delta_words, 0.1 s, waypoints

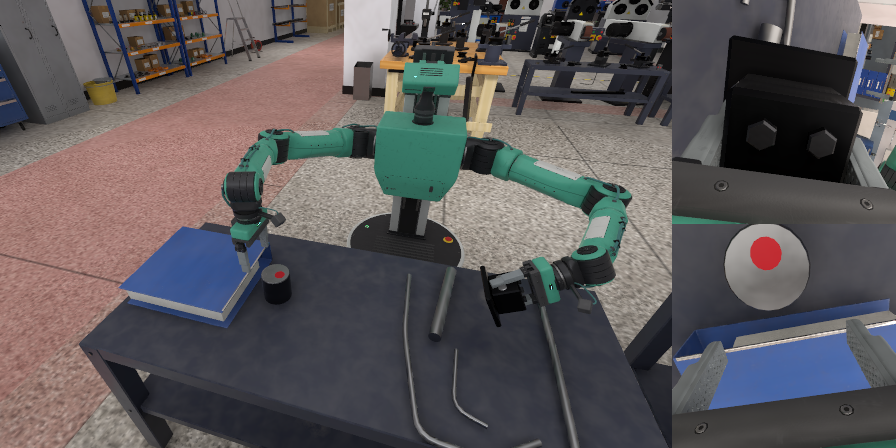R -215 589 697, 0 100 1, -27 1 -96, 96. L 403 617 581, -89 46 0, -46 -88 10, 70. Camera 1317, 0 57 82, 100 0 0

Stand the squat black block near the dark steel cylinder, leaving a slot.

R up 1 away 2 ccw 1 L left 50 up 10 tipnear 1 ccw 2 close 10
